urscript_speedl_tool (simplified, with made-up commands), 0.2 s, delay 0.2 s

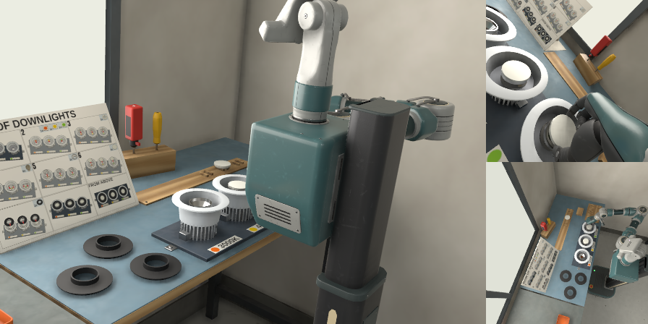R 135 553 1568, 1 100 0, -97 1 25, 35, tips 15 13 124, 15 80 125, 7 45 63, -10 42 56, -22 42 51. Base. Camera 664, 3 33 94, 100 -9 0

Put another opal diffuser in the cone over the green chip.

speedl(in_tool([-0.001, -0.003, 0.027, 0.03, 0.00, 0.00]), a=5)
rq_move(203)
set_thumb([0.001, -0.010, 0.002])
set_index([-0.001, 0.007, 0.002])
set_middle([0.000, 0.000, 0.000])
set_ring([0.000, 0.000, 0.000])
set_little([0.000, 0.000, 0.000])
set_base([0.000, 0.000, 0.00])
